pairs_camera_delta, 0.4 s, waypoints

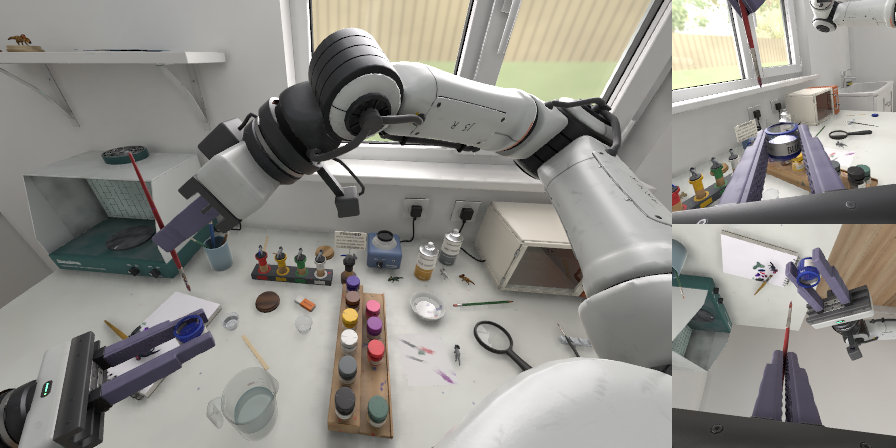R -193 14 293, -80 46 38, -11 51 -85, 5. L -197 154 362, 82 -32 48, 57 46 -68, 36. Base. Head -35 34. Camera 582, 0 -83 -56

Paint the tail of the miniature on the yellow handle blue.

R: position x=-3 y=+61 z=+7 rotation rx=+3.2 ry=-5.3 rz=-2.7 grip=-5 | L: position x=+0 y=+0 z=+0 rotation rx=-0.1 ry=-0.1 rz=+0.1 grip=-35 | base forward=+0 left=+0 turn_left=+0.0
